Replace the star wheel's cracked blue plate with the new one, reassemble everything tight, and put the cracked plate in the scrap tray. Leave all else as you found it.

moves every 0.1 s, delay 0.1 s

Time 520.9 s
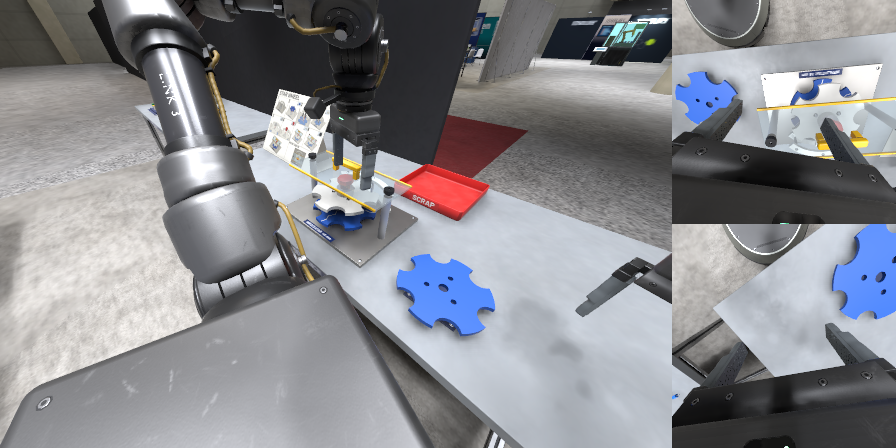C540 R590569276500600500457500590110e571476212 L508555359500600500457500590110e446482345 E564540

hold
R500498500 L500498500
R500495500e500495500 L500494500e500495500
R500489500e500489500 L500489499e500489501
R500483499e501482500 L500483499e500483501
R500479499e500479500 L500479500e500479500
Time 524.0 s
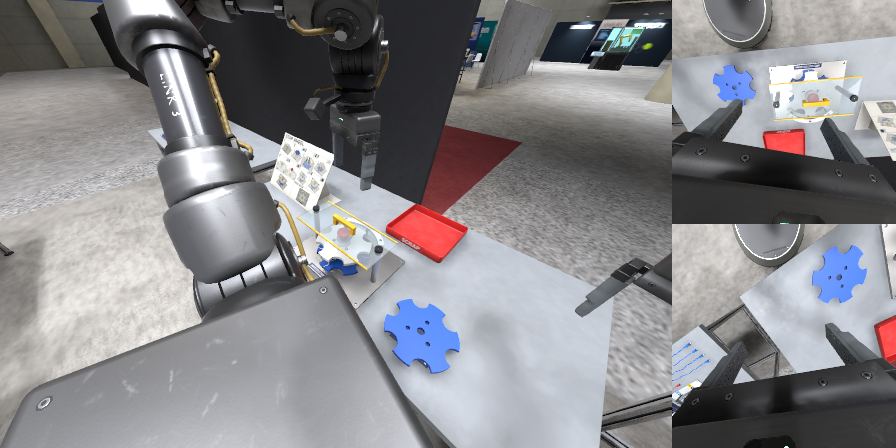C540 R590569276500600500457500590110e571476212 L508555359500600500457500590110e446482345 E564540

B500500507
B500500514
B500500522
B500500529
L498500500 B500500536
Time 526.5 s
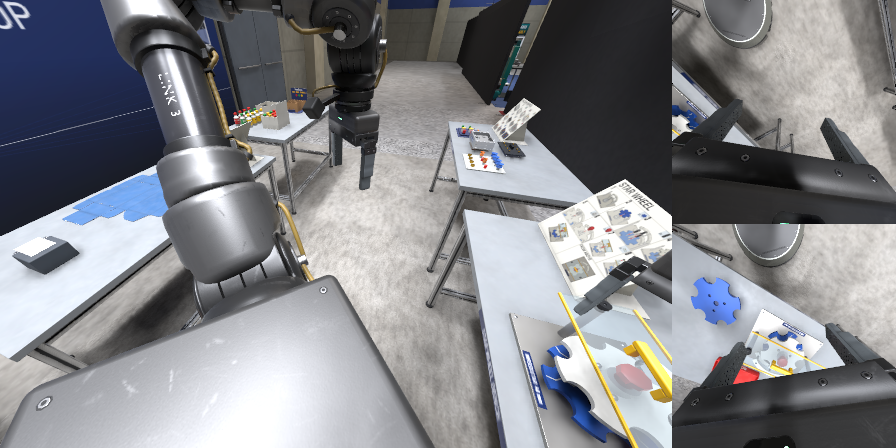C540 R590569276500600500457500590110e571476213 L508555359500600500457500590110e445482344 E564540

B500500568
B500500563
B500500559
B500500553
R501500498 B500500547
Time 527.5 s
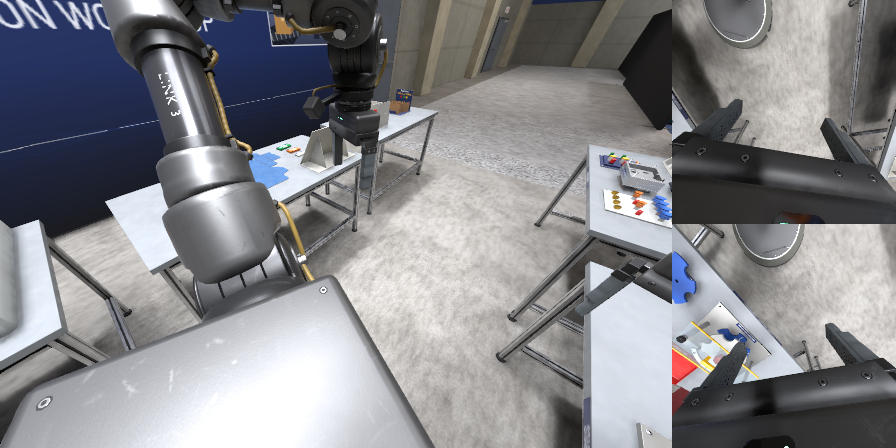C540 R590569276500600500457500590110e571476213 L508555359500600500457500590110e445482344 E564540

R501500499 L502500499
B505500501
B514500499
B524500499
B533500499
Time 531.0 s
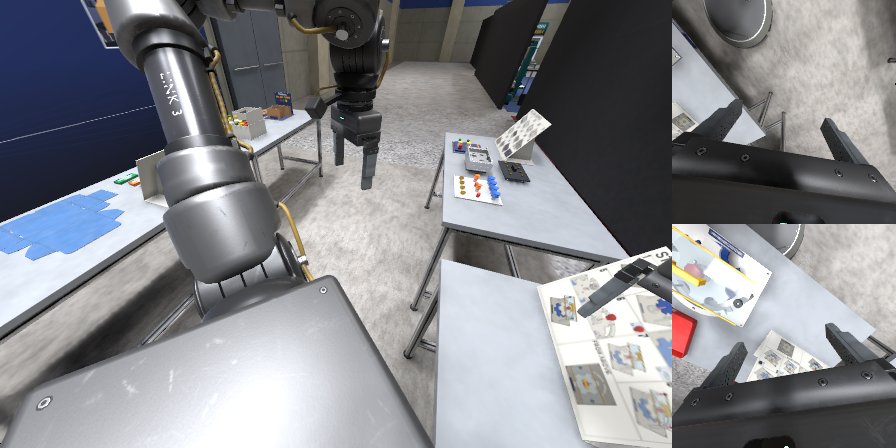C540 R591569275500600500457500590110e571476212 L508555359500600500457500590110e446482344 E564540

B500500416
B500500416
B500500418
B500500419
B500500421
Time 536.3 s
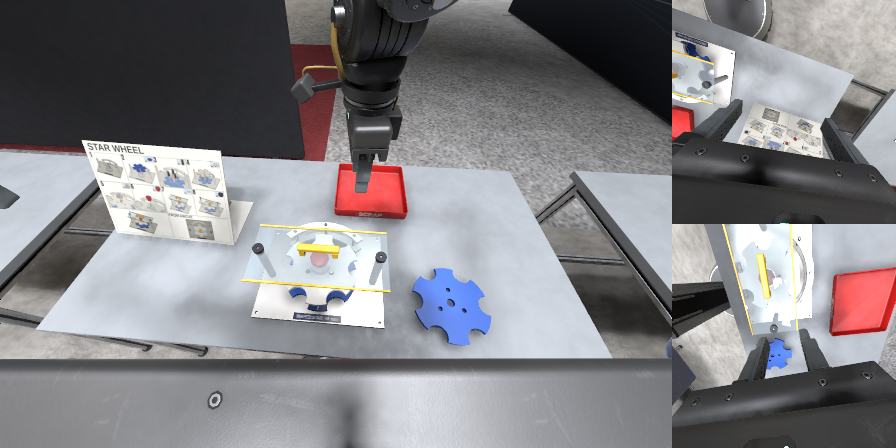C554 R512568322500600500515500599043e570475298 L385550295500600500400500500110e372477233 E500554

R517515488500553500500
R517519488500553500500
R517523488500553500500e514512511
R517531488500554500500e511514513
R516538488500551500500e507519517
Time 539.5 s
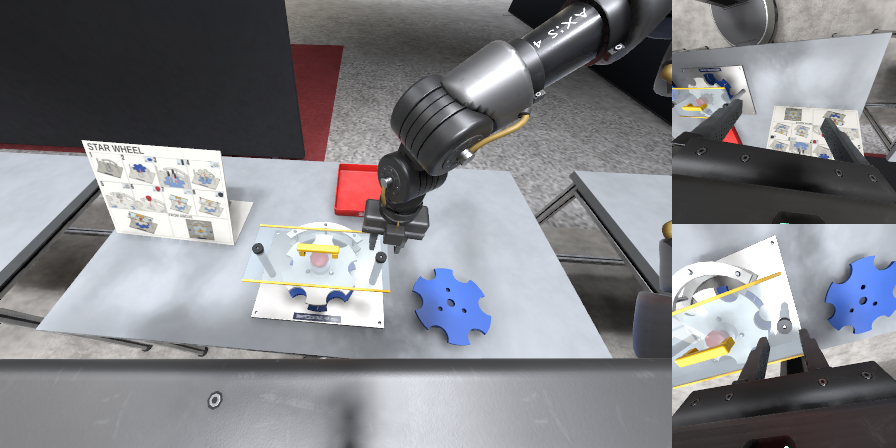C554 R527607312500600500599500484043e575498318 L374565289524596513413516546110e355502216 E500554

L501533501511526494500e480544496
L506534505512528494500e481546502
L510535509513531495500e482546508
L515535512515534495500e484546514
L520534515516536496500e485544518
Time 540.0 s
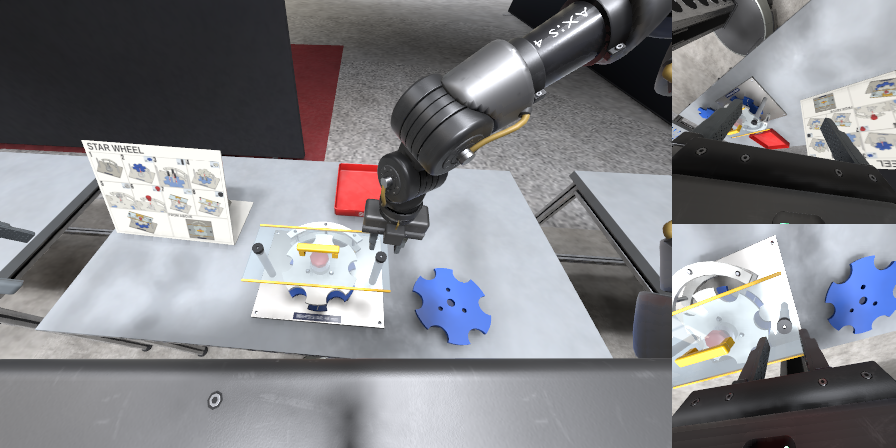C554 R527607312500600500599500484043e576498318 L377583292542589516450508586110e345525218 E500554

L525532517517538497500e487542525
L528529519518539499500e490537531
L530526521519540500500e492533536
L531522521520541501500e496527540
L531518521521542502500e499519542
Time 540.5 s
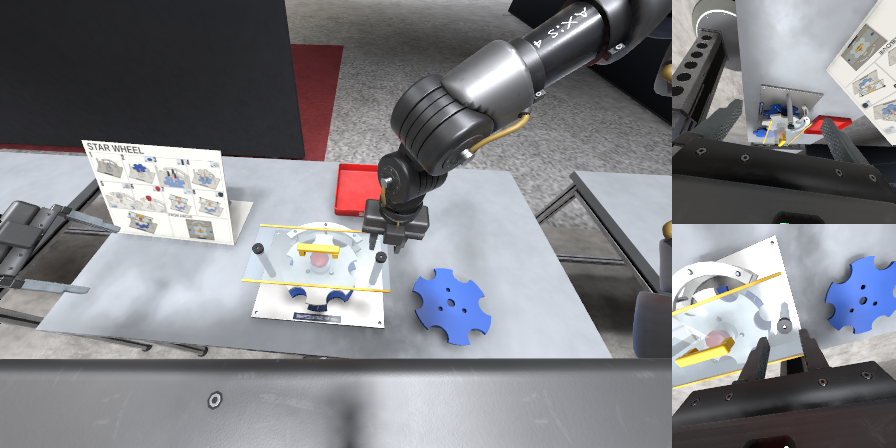C554 R527607312500600500599500484043e575498318 L391598302554583509517478596110e341544235 E500554

L530515520521542504500e501511543
L528513519520543505500e504505545
L525510518519542506500e505499544
L520506518519541507500e508491541
L515503516518541508500e509486539
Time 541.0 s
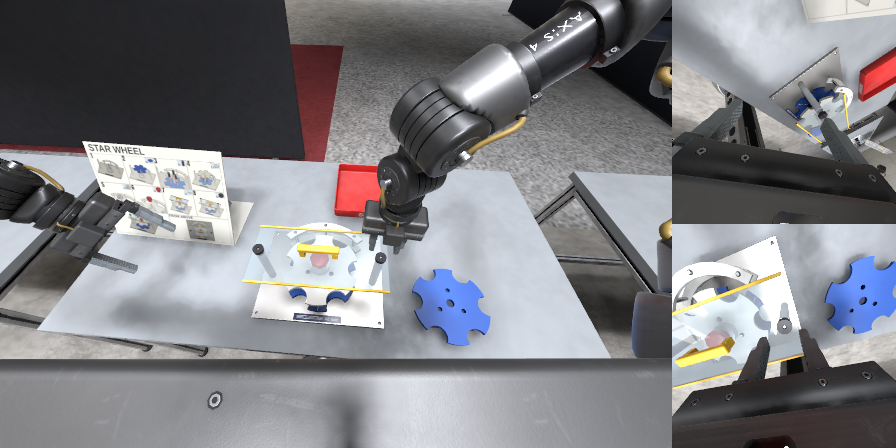C554 R527607312500600500599500484043e575499318 L404604312550587499577456546110e343546257 E500554

L510501514516539509500e511481536
L505499513515538510500e512476532
L501497512514535511500e512471526
L496496511512533511500e513470522
L493494510510531511500e513471519
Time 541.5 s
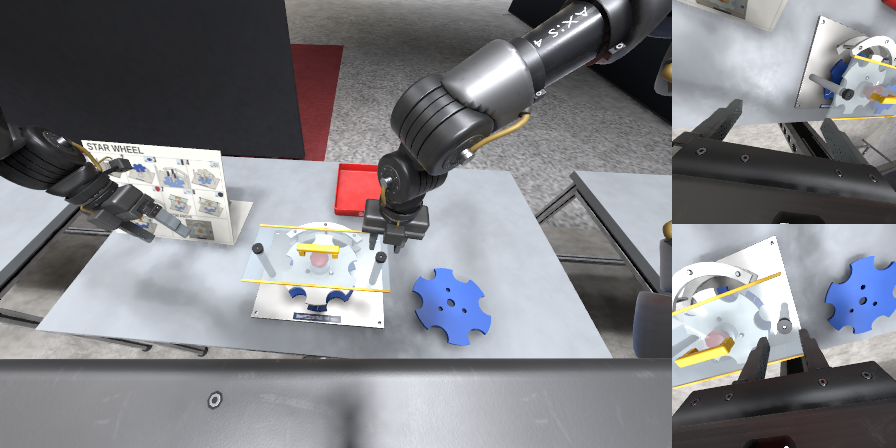C554 R527607312500600500599500484043e575498318 L406603318531595495592469478110e349532272 E500554

L490492510509528511500e513472515
L488491509508526511500e513472512
L487491507506523511500e512474509
L487490506504520510500e512475507
L487490505503516509500e510478504
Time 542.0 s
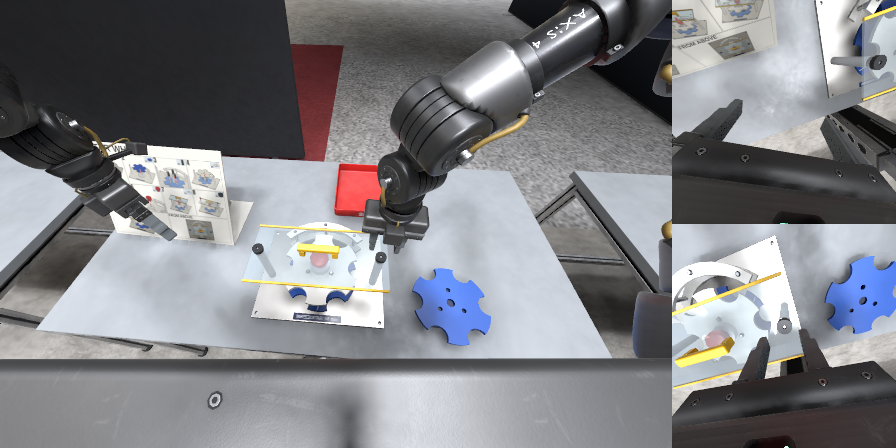C554 R527607312500600500599500484043e575498318 L400599323511599497577490436110e355519278 E500554

L489491505503513508500e508481502
L490492504502511507500e506484501
L492494502502509505500e506488500
L495496501501506503500
L497498500
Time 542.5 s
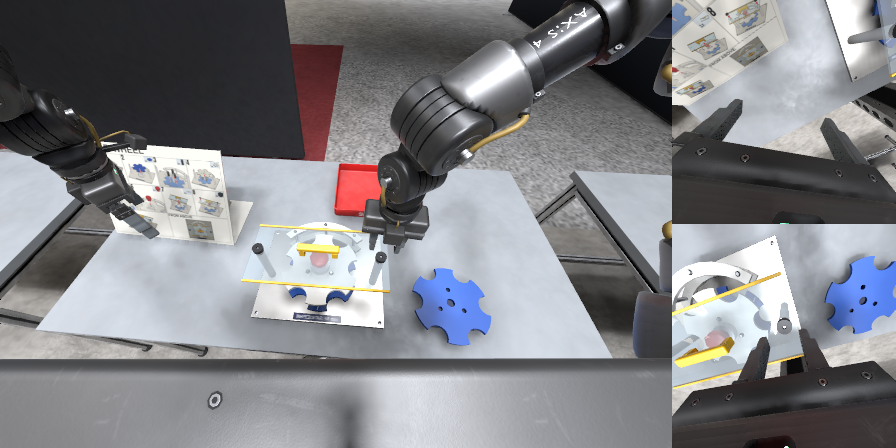C554 R527607312500600500599500484043e575498318 L396595324501600500564500423110e358512278 E500554

hold
hold
hold
L506500500500500501460
L513500499500500501460
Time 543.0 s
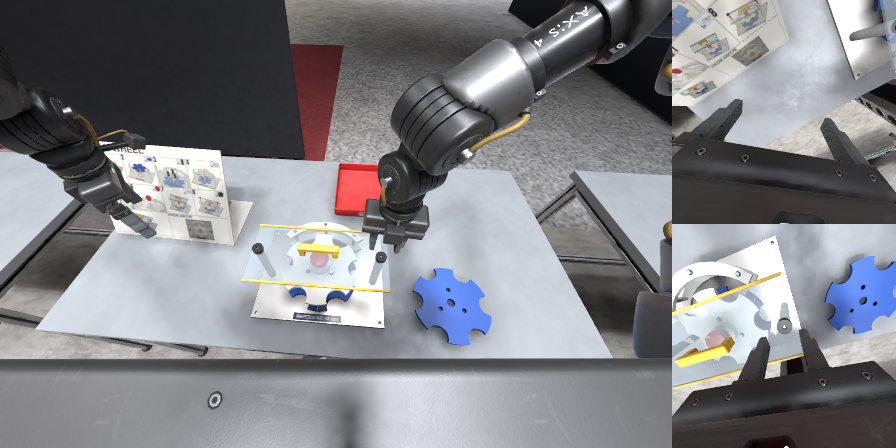C554 R527606312500600500599500484043e576498318 L396595324500600500564500423106e359511279 E500554

L524500497500500500460
L534500496500500500460
L545501495500500500465e522486523
L551501494e529484528
L554503493e532486530
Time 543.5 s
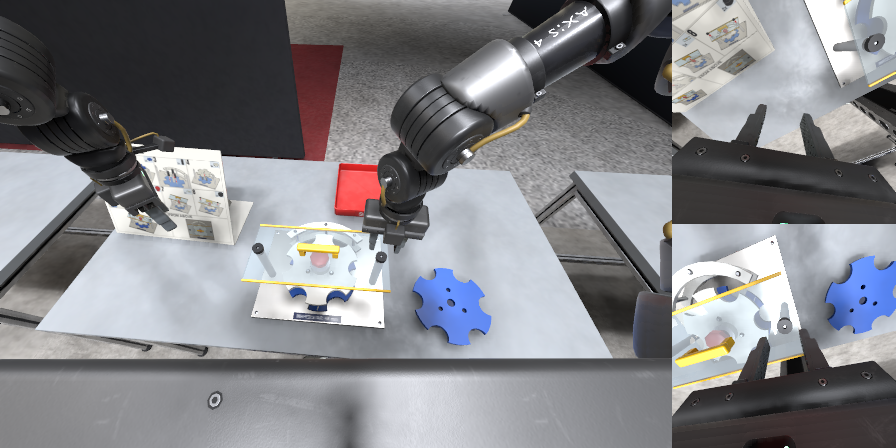C554 R527607312500600500599500484043e575498318 L414596323499600500564501423042e368506289 E500554

L553504494e535489531
L553506494
L553507494
L549509494
L544512494
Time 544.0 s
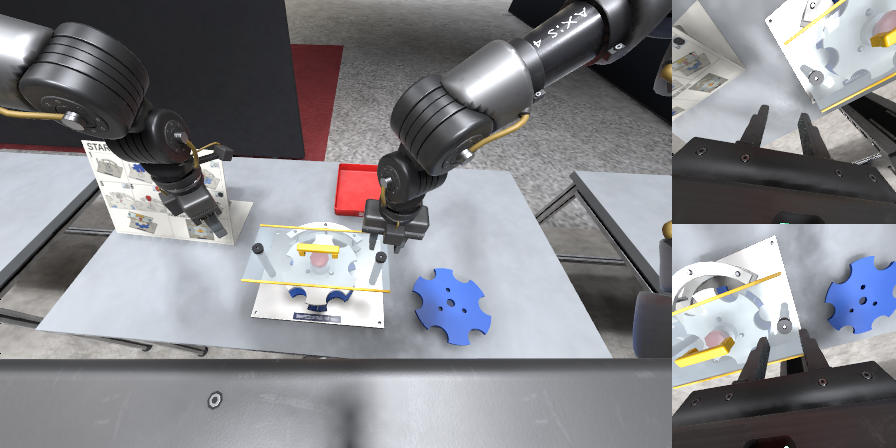C554 R527607312500600500599500484043e575498318 L440599319499600500564501423042e388502305 E500554

L535514496e534503523
L525514497
L515513498
L507511499
L503507500
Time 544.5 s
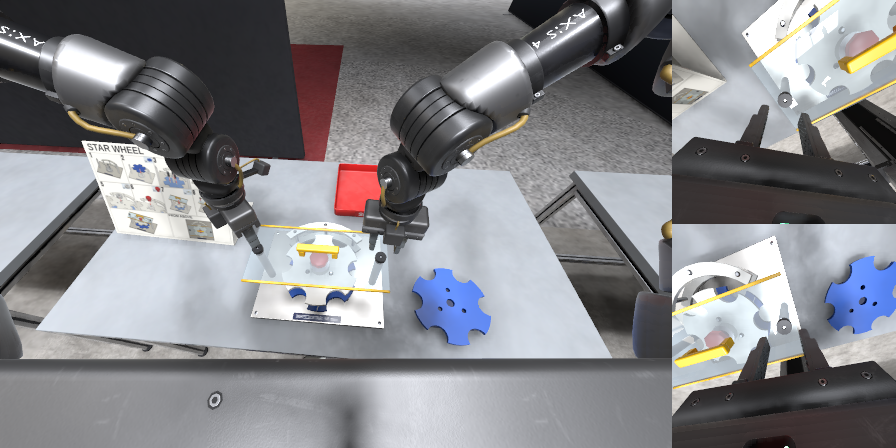C554 R527607312500600500599500484043e575499318 L452606318499600500564500423042e400505314 E500554

L501504500
hold
hold
hold
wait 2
R500506500 L500506500
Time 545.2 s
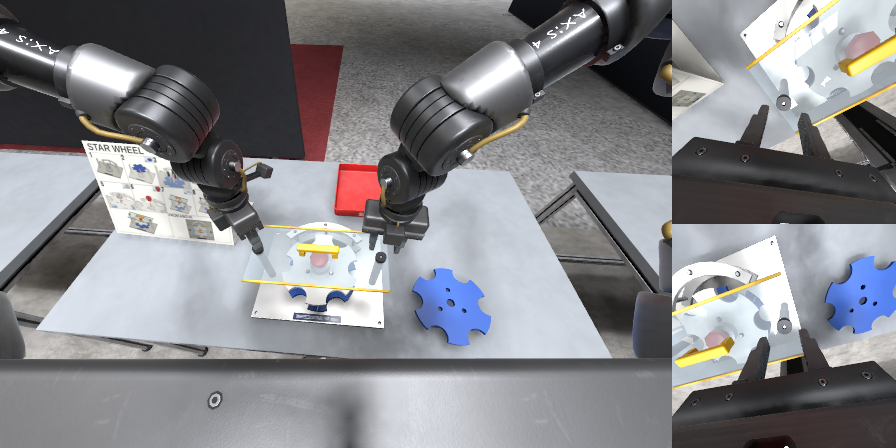C554 R527607312500600500599500484043e575499318 L453607318500600500564500423042e400506315 E500554

R501513500 L500514500
R501521501 L500522500
R501525501 L500525500
R500523500e493517509 L499522500
R500517500 L499517500
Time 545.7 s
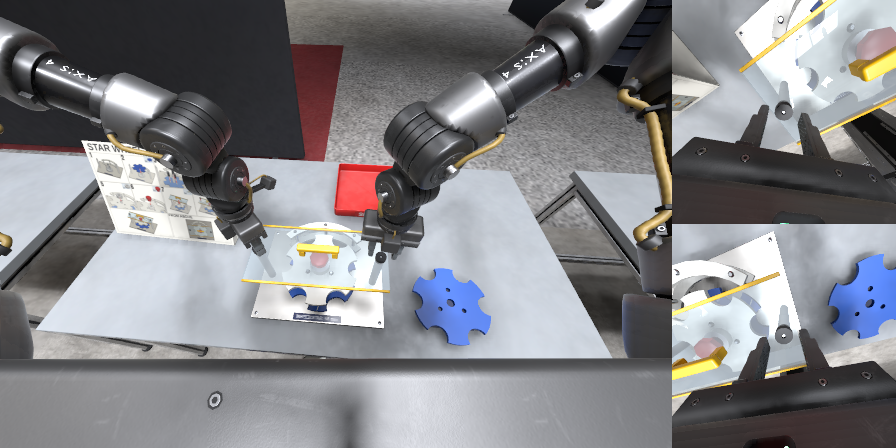C554 R527617312500600500599500484043e573507322 L452617318500600500564500423042e401514318 E500554

R500510499 L500510499
R500505499500501500500 L500505499
L501502500
hold
R500500500 L500500500
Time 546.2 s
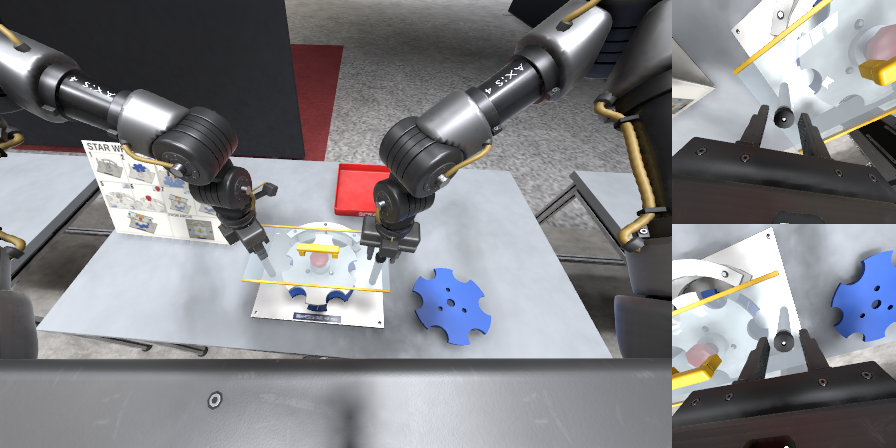C554 R527619312500600500599500483043e572509324 L452620318500600500564500423042e402517320 E500554

hold
hold
hold
hold
R500500500500500500460 L500500500500500500460
R500500500500500500460 L500500500500500500460
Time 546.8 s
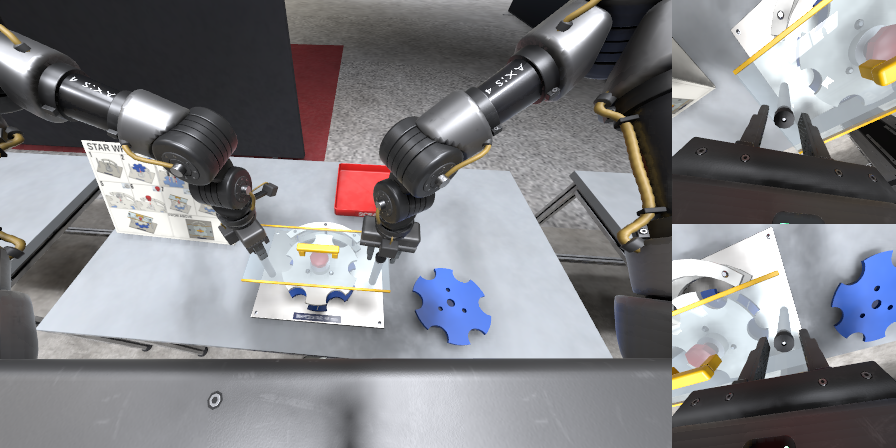C554 R527619312500600500599500483043e572509324 L452620318500600500564500423041e401517320 E500554

R500500500500500500460 L500500500500500500460
R500500500500500500469
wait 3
R500500499
R500500499500486500500 L499500500500487500500e501497499
R500500499500462500500 L499500500500463500500
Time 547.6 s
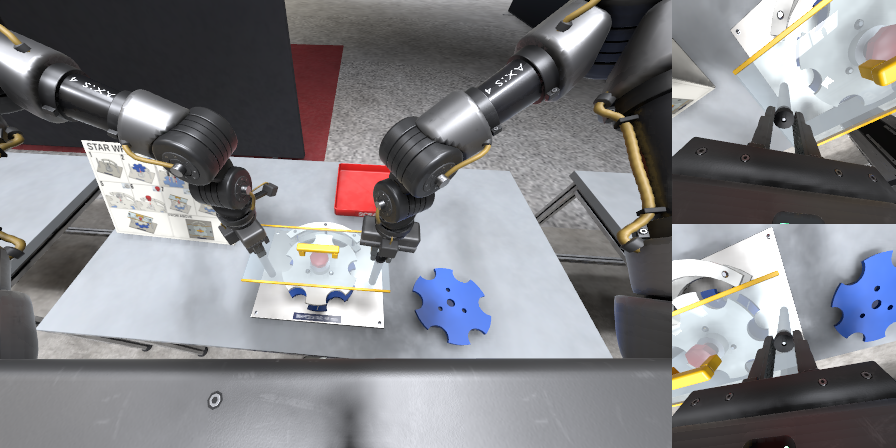C554 R527619312500600500599500484026e572509324 L452620318500600500565500424026e402516320 E500554

R500500499500444500500e499499500 L499500500500444500500
R500500499500437500500 L499499500500436500500
R500500499500437500500 L499499499500436500500e500497499
R500500499500436500500 L499499499500436500500
R500500499500437500500e499498499 L500499499500437500500
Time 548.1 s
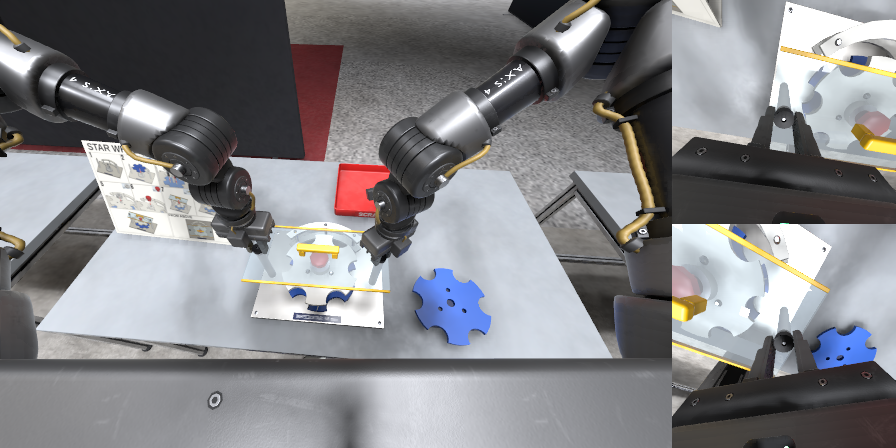C554 R527619312500600500568500574026e572509324 L452620318500600500599500513026e402516319 E500554

R501500499500437500500 L500499499500437500500
R501500500500437500500 L500499500500436500500e501499500
R501500500500437500500 L500499500500436500500
R501500500500437500500e500499500 L500499500500437500500
R501500500500437500500 L500499500500437500500
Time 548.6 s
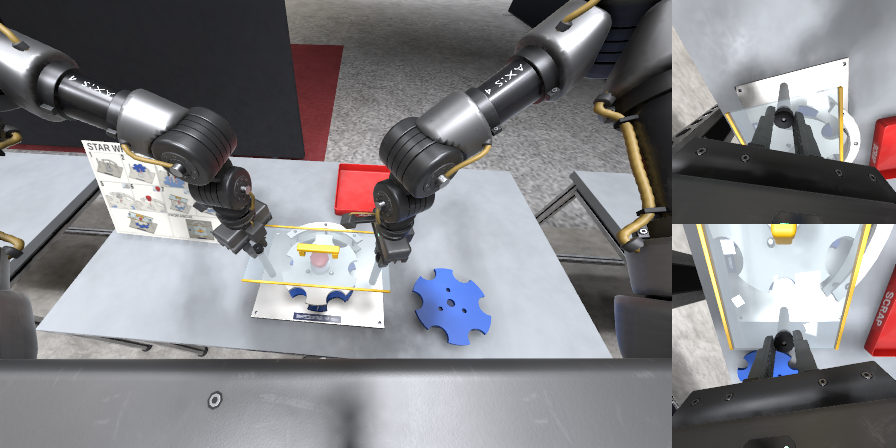C554 R527620312500600500463500593026e572509324 L452620318500600500531500595026e401516320 E500554

R500500500500438500500e499498499 L500499500500437500500e502497500
R500500500500437500500 L500499500500436500500
R500500500500437500500 L500499500500436500500
R500500500500437500500e500499499 L500499500500437500500e501499500
R500500500500450500500 L500499500500450500500
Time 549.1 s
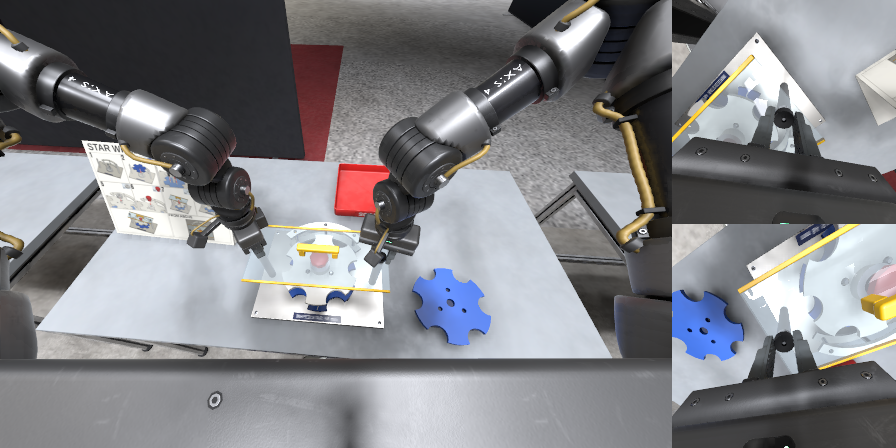C554 R527619312500600500400500509026e572509324 L452620318500600500428500570026e401516320 E500554

R500500500500474500500 L500499500500474500500
hold
L500499500500499500500
hold
R500500500500500500510 L500499500500500500510
hold
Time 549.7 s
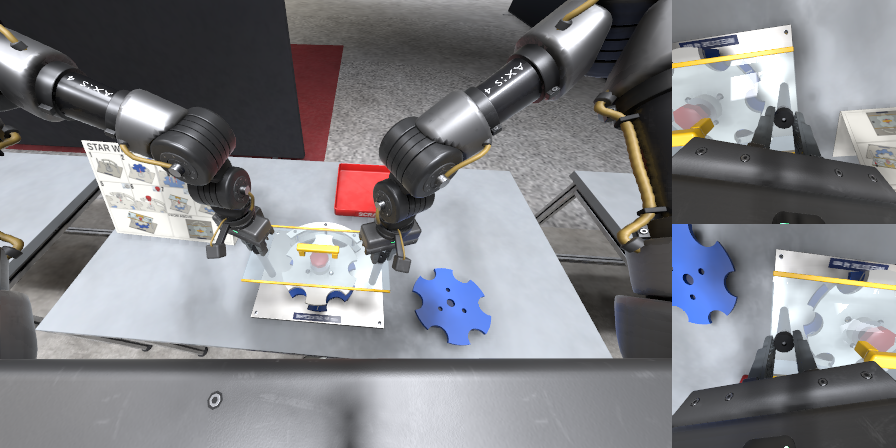C554 R527619312500600500403500474026e571508323 L452620318500600500409500541026e401516320 E500554

hold
hold
hold
hold
hold
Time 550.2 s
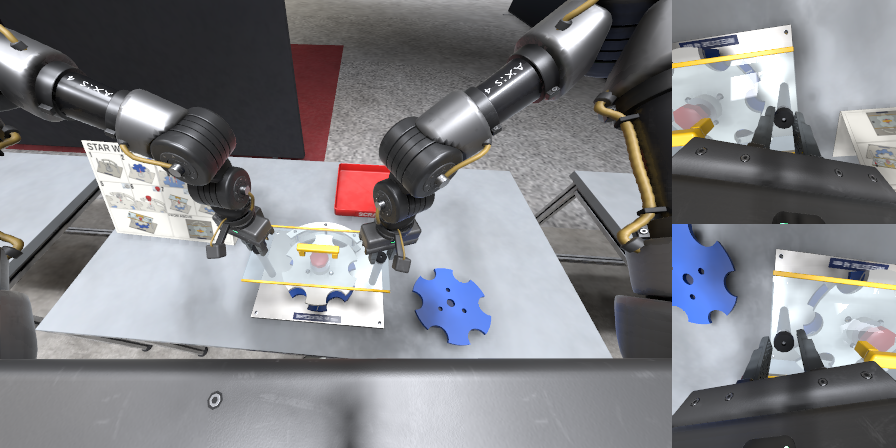C554 R527619312500600500403500474036e572508323 L452619318500600500409500541036e401516320 E500554

hold
R500500500500504500500 L500500500500504500500
R500500500500525500500 L500500500500525500500
R500499500500548500500e500499499 L500500500500548500500e502499500
R500499500500561500500 L500500500500561501500
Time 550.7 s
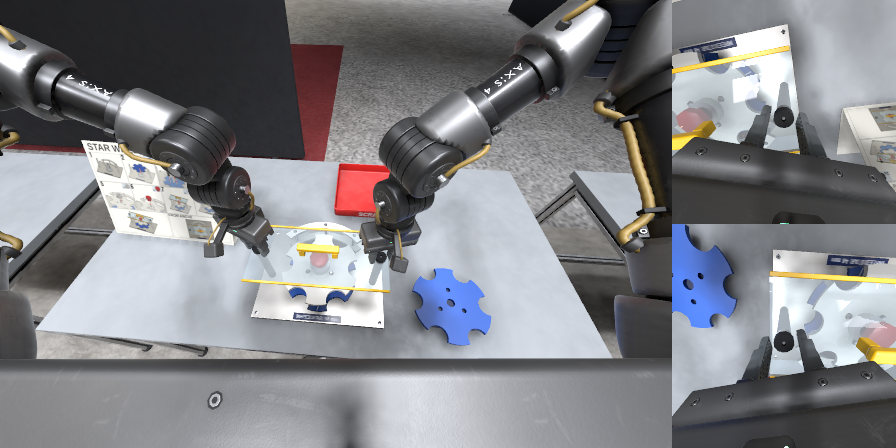C554 R527619312500600500400500497036e572508324 L452619318500600500421500561036e401516319 E500554

R500500500500563500500e500499500 L500500500500563500500
R500500500500564500500 L500500499500564500500
R500500500500564500500 L500500500500564500500e500500500
R500500500500563500500e500500500 L500500500500563500500
R500500500500564500500 L500500500500564500500
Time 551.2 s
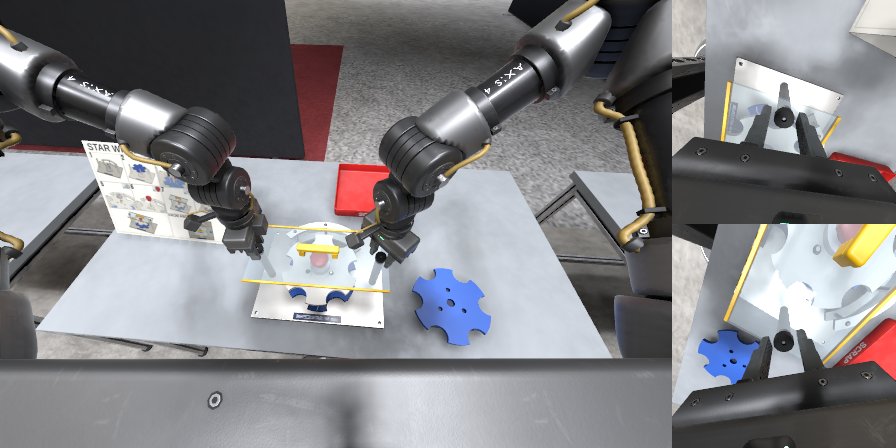C554 R527619312500600500453500588036e572509324 L452619318500600500519500598036e402516320 E500554

R500500500500564500500e498499499 L500500499500564500500
R500500499500564500500 L500500500500563500500
R500499500500563500500 L500499500500563500500e501499500
R500499500500564500500 L500500500500564500500
R500500500500564500500e499500500 L500500500500564500500e501498500
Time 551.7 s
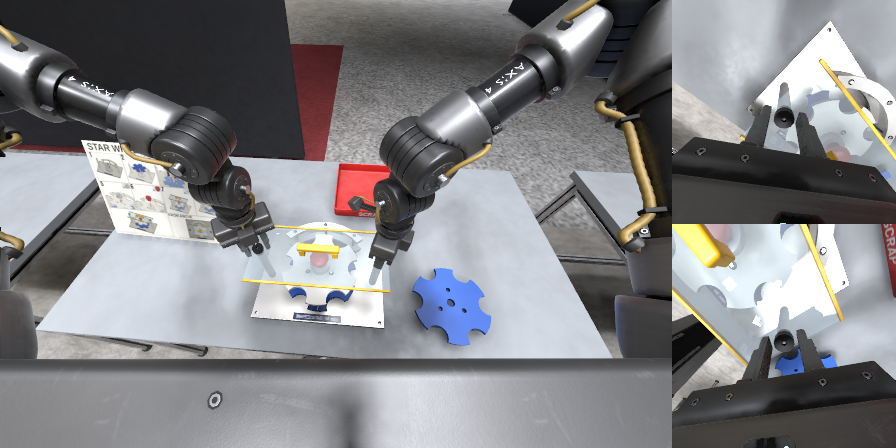C554 R527619312500600500559500581036e572509324 L452619318500600500597500525036e402516320 E500554

R500500499500564500500 L500500500500564500500
R500500500500563500500 L500499500500563500500e500499500
R500500500500564500500 L500500499500564500500
R500500500500563499500e498499500 L500500500500564499500e500499499
R500500500500563499500 L500500500500563499500
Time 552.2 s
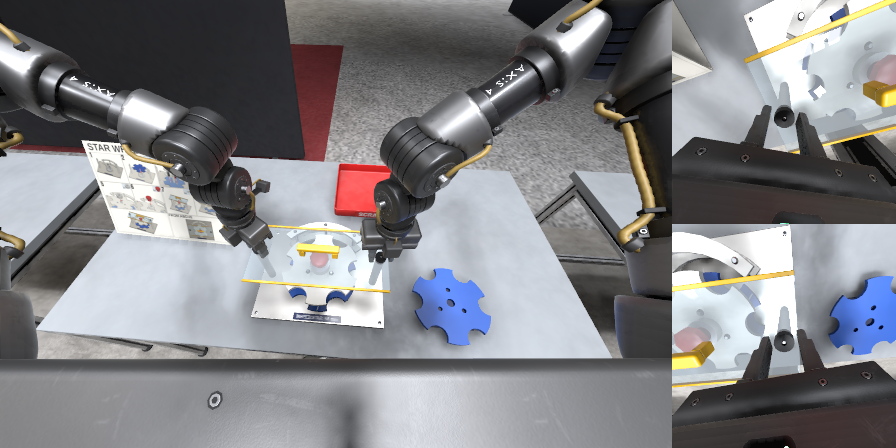C554 R527620312500600500598500481036e572509324 L452620318499600500564500423036e402516320 E500554

R500500500500564500500e499499499 L500499500500563500500
R500500499500564500500 L500500499500563500500
R501499500500564500500 L500500500500564500500e501499500
R500500500500564500500 L500500500500564500500
R500500500500564500500e500499500 L500500500500564500500
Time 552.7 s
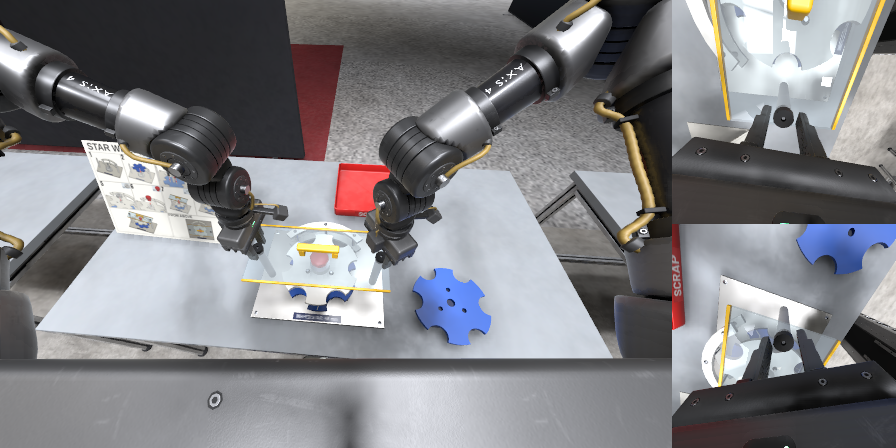C554 R527619312500600500526500403036e572509324 L452619318500600500459500409036e401516320 E500554

R500500499500563500500 L500500500500564500500
R500499500500564500500 L500500500500564500500e500499500
R500500500500560500500 L500500500500560500500
R500500500500539500500 L500500500500539500500
hold
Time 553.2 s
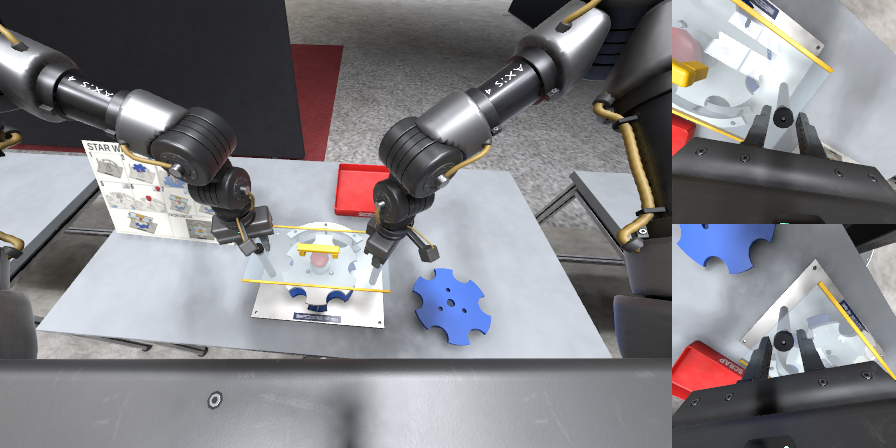C554 R527619312500600500427500431036e572510324 L452620318500600500400500493036e401517320 E500554

hold
hold
R500500500500500500464 L500499500500500500464
Re500498499
hold
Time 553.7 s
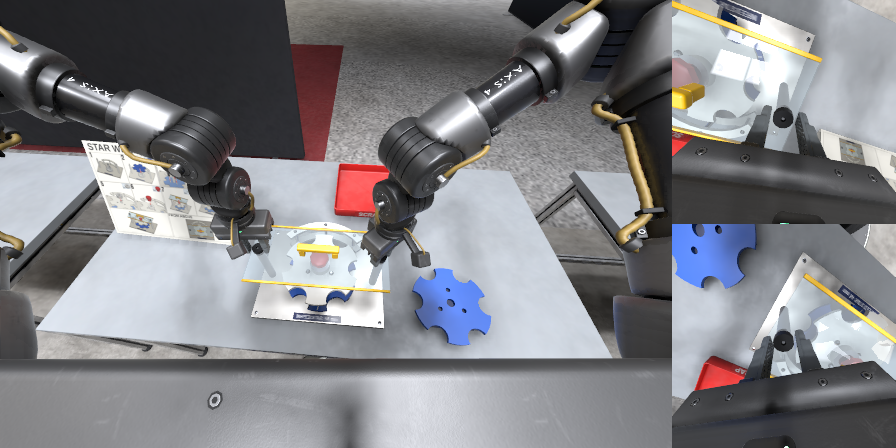C554 R527619312500600500423500436025e572509324 L452619318500600500400500499025e401516320 E500554

hold
hold
hold
R500500499500486500500 L500500500500486501500
R500500499500463500500e501499500 L500500500500463501500e502498501
R500500499500444500500 L500500500500444500500
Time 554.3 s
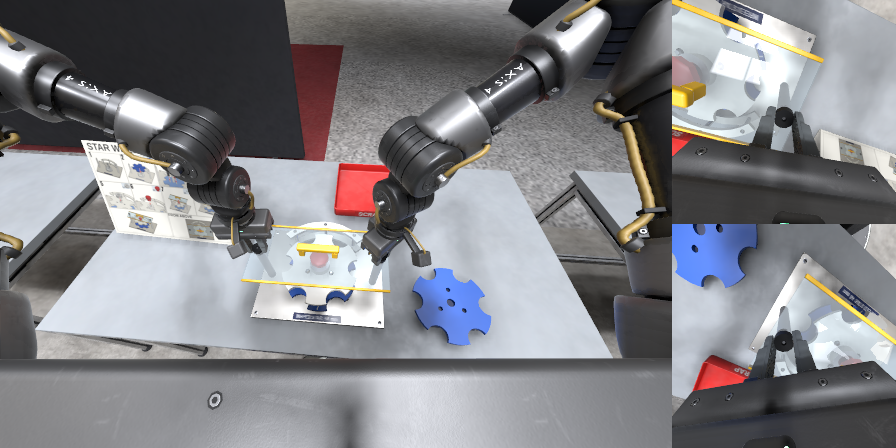C554 R527619312500600500433500426024e572509324 L452619318500600500401500485024e401516320 E500554

R500500499500437500500e500498500 L500500500500438500500e502498500
R500500500499437500500 L500500500500437500500
R500500500499437500500e500499500 L500500500500436500500
R500500500500436500500 L500500500500436500500
R500500500500436500500e500499499 L500500500500437500500e501499500
